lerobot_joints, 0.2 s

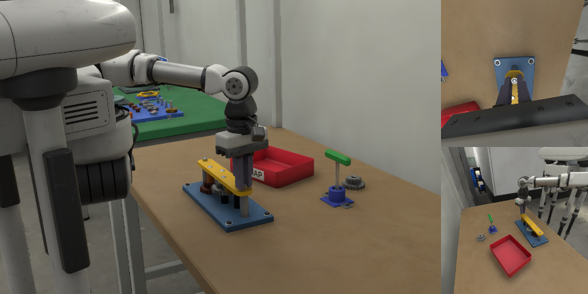R joints -72 111 80 132 68 83 -146, 583 11 920, 0 0 -100, -100 6 0, 12. Torso joints 557. Base. Camera -105 -815 1340, 58 76 -30, 79 -62 -5
{"j1.pos": -72.0, "j2.pos": 111.3, "j3.pos": 80.2, "j4.pos": 131.7, "j5.pos": 67.6, "j6.pos": 83.0, "j7.pos": -146.4, "grip.pos": 11, "t1.pos": 557.4, "forward.pos": 0.0, "left.pos": 0.0, "turn_left.pos": 0.0}

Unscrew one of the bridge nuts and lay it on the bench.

{"j1.pos": -72.0, "j2.pos": 111.2, "j3.pos": 80.3, "j4.pos": 131.8, "j5.pos": 67.8, "j6.pos": 83.0, "j7.pos": -146.1, "grip.pos": 25, "t1.pos": 557.3, "forward.pos": 0.0, "left.pos": -0.1, "turn_left.pos": 0.0}
